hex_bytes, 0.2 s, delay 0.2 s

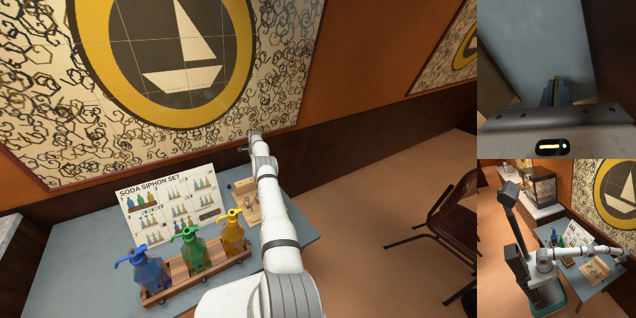R 94 789 852, 0 100 1, -17 -1 98, 9. Base. Camera 1578, 0 65 76, 100 0 0

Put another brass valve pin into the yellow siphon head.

88C6C166B800800800EFC800800800
